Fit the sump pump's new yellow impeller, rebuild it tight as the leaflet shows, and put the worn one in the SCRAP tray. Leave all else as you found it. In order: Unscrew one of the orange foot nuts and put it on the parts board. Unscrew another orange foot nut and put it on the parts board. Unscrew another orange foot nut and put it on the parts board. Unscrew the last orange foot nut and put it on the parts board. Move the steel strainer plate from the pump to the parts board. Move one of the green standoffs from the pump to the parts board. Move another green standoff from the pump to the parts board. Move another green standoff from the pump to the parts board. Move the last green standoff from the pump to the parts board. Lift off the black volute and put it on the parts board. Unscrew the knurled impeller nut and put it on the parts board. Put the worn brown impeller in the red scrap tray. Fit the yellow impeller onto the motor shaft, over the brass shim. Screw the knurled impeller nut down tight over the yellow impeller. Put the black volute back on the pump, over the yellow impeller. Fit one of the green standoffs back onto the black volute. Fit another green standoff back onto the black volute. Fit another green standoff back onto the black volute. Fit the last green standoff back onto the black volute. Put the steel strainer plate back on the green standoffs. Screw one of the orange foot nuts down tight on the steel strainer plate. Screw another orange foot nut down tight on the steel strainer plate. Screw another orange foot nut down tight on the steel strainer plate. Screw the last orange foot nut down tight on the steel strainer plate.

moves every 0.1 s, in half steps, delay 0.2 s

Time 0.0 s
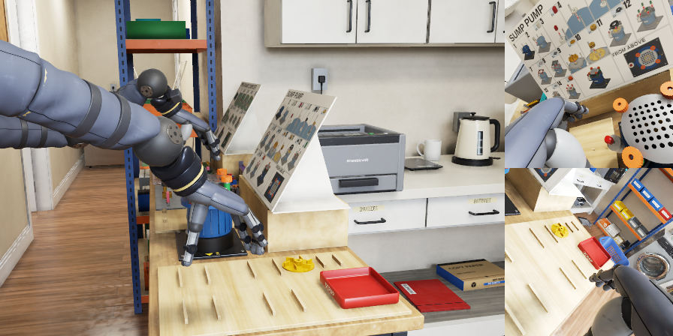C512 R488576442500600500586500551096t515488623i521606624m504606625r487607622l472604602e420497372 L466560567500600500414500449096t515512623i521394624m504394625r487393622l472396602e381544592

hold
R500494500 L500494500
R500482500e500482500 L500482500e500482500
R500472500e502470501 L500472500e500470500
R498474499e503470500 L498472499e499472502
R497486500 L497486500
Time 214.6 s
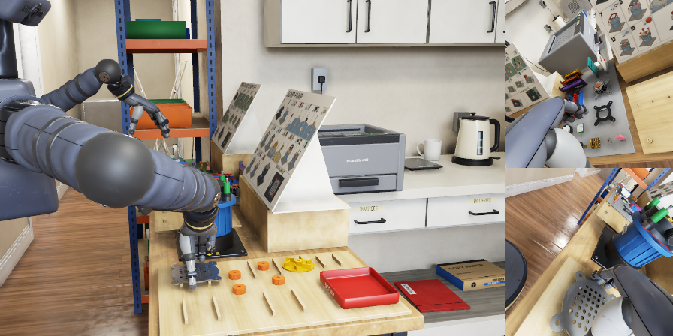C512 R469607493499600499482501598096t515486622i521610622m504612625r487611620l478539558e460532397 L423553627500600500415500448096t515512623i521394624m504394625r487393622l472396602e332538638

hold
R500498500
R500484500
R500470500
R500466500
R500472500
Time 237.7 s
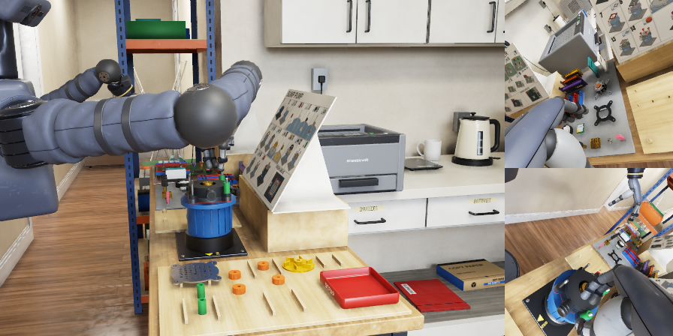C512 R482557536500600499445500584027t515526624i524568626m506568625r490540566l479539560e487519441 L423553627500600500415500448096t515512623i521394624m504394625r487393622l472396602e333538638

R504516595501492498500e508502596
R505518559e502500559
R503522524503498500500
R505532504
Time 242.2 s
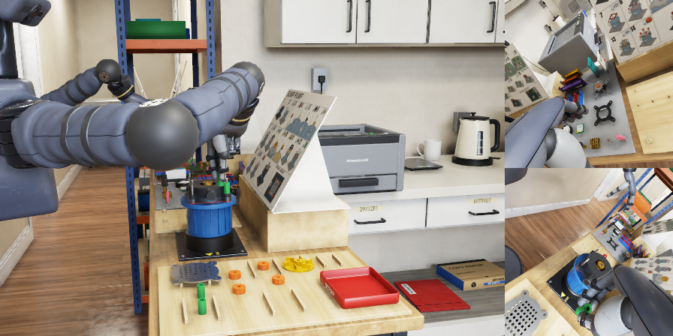C512 R485560498500600500463500593005t515536625i524555626m506557625r490543556l478542551e465526402 L423553627500600500415500448096t515512623i521394624m504394625r487393622l472396602e332538638

R505600420497516500500
R504612443497514500500
R503614463500514500500
R502596479500512500500
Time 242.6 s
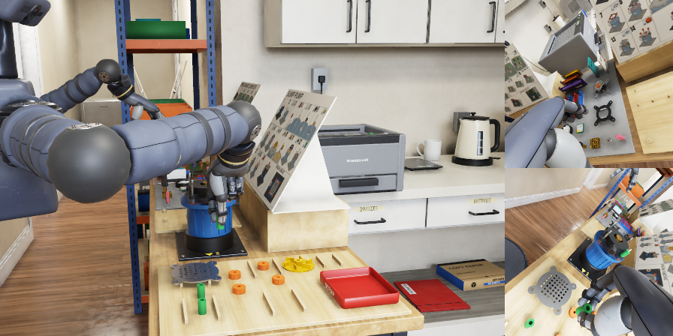C512 R486583477500600500475500597005t515536625i524555626m506557625r490543556l478542551e450529390 L423553627500600500415500448096t515512623i521394624m504394625r487393622l472396602e332538638

R501570490
R500546497498504499500
R500532500
R499528502
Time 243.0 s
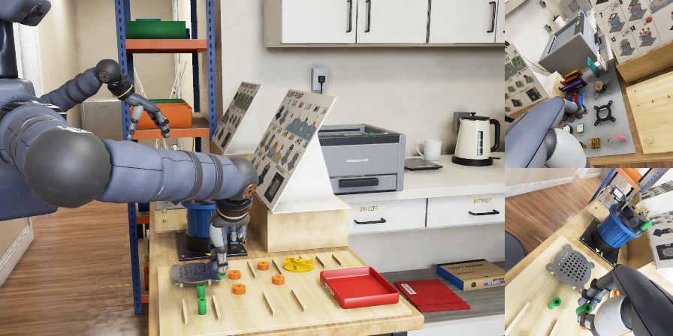C512 R486598474500600500481500598005t515535625i524555626m506557625r490543556l478542551e449530390 L423553627500600500415500448096t515512623i521394624m504394625r487393622l472396602e332538638

R500526500
R500516500
hold
R500500500
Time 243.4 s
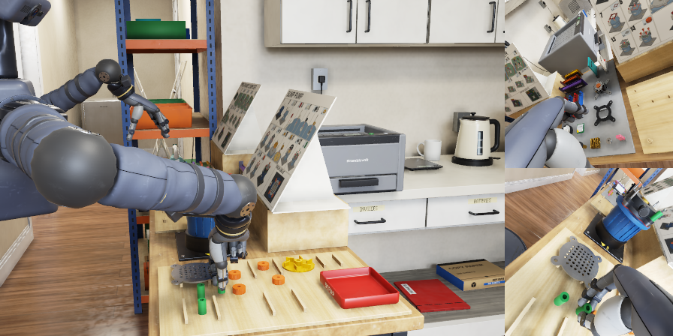C512 R486605474500600499482501598005t515535625i524555626m506557625r490543556l478542551e450530391 L423553627500600500415500448096t515512623i521394624m504394625r487393622l472396602e332538638

R500500500
Rt501500500i500502500m500502500l501500500
Rt500501500m501502500
Rt500501500i499502500m501502500
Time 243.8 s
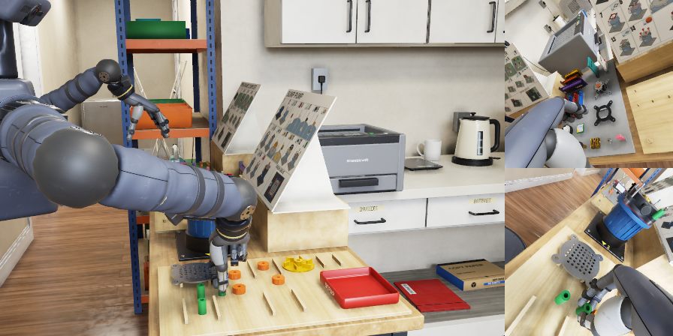C512 R486605474500600499482501598006t515535625i524556626m506557625r490543556l478542551e450530391 L423553627500600500415500448096t515512623i521394624m504394625r487393622l472396602e332538638

Rt500501500i499502500m501502500
Ri500502500m501502500
Ri500502500m500502500
Ri501502500m499502500
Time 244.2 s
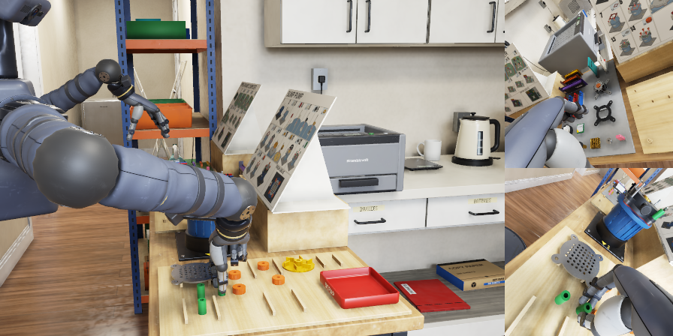C512 R486605474500600499482501598010t515535625i524559626m507561625r490543556l478542551e450530391 L423553627500600500415500448096t515512623i521394624m504394625r487393622l472396602e332538638

Ri501502500m499502500
Ri501502500m500502500
Ri499502500m499502500
Ri499502500m499502500
Ri499502500m499502500
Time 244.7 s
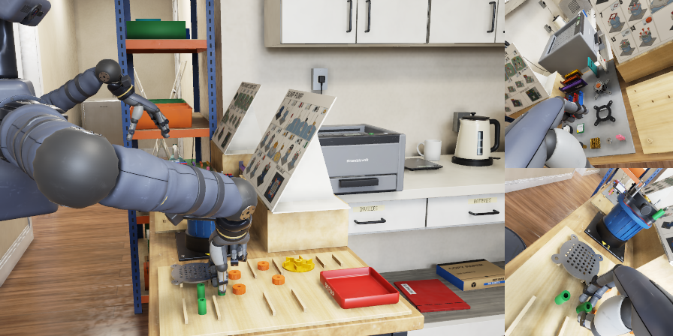C512 R486605474500600499482501598013t515536625i524563626m506564625r490543556l478542551e450530391 L423553627500600500415500448096t515512623i521394624m504394625r487393622l472396602e332538638

Ri499502500m499503500
Ri499502500m499503500
R500496500t500493499i500500499m501499500r500498507l500498505
R500480500t500490499i501503499m501501500
R500464500m501501500
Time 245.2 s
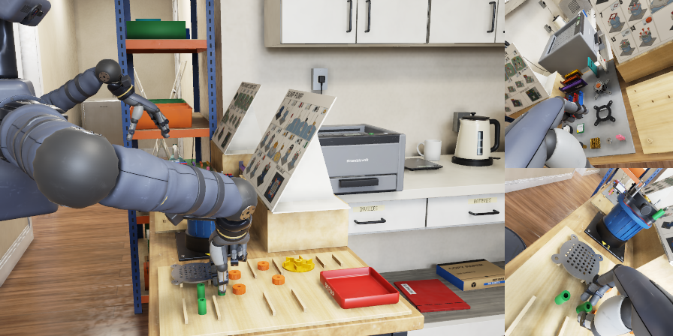C512 R486604474500600499482501598018t515532624i523565625m506566625r490542560l478541554e450530391 L423553627500600500415500448096t515512623i521394624m504394625r487393622l472396602e332538638

R500460500501504498500r500500502l500500502
R499456502500510500500r500500502l500500502
R499432510500520500500r500500502e479502488
R500404521500532500500t500500501e482504487
